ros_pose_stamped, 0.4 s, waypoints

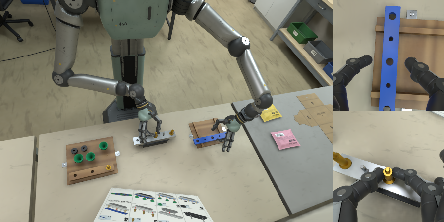R 535 34 96, 71 29 -64, 39 -92 1, 8, tips 0 -14 144, 23 77 145, 0 12 145, -23 78 145. L 603 369 80, 4 -53 -85, -100 0 -5, 47, tips 0 33 145, 23 -102 130, 0 -32 147, -23 -102 129. Base. Camera 910 -149 972, -47 27 -84, 27 95 15
right_pose: {position: {x: 0.5347, y: 0.0339, z: 0.0963}, orientation: {x: -0.886, y: -0.182, z: -0.418, w: 0.080}}
right_gripper: {position: 0.0080}
right_thumb: {thumb_x: 0.0000, thumb_y: -0.0142, thumb_z: 0.1439}
right_index: {index_x: 0.0230, index_y: 0.0773, index_z: 0.1449}
right_middle: {middle_x: 0.0000, middle_y: 0.0115, middle_z: 0.1449}
right_ring: {ring_x: -0.0230, ring_y: 0.0781, ring_z: 0.1448}
left_pose: {position: {x: 0.6031, y: 0.3691, z: 0.0804}, orientation: {x: 0.676, y: -0.683, z: 0.211, w: 0.177}}
left_gripper: {position: 0.0475}
left_thumb: {thumb_x: 0.0000, thumb_y: 0.0335, thumb_z: 0.1451}
left_index: {index_x: 0.0230, index_y: -0.1021, index_z: 0.1296}
left_middle: {middle_x: 0.0000, middle_y: -0.0317, middle_z: 0.1468}
left_ring: {ring_x: -0.0230, ring_y: -0.1024, ring_z: 0.1292}
base: {forward: 0.0000, left: 0.0000, turn_left: 0.000}

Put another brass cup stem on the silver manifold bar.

right_pose: {position: {x: 0.5348, y: 0.0338, z: 0.0858}, orientation: {x: -0.886, y: -0.182, z: -0.418, w: 0.080}}
right_gripper: {position: 0.0001}
right_thumb: {thumb_x: 0.0000, thumb_y: -0.0012, thumb_z: 0.1384}
right_middle: {middle_x: 0.0000, middle_y: -0.0081, middle_z: 0.1358}
right_ring: {ring_x: -0.0230, ring_y: 0.0786, ring_z: 0.1446}
left_pose: {position: {x: 0.6032, y: 0.3692, z: 0.0804}, orientation: {x: 0.676, y: -0.683, z: 0.211, w: 0.178}}
left_gripper: {position: 0.0470}
left_thumb: {thumb_x: 0.0000, thumb_y: 0.0334, thumb_z: 0.1452}
left_index: {index_x: 0.0230, index_y: -0.1023, index_z: 0.1294}
left_middle: {middle_x: 0.0000, middle_y: -0.0316, middle_z: 0.1469}
left_ring: {ring_x: -0.0230, ring_y: -0.1024, ring_z: 0.1291}
base: {forward: 0.0001, left: -0.0002, turn_left: 0.000}
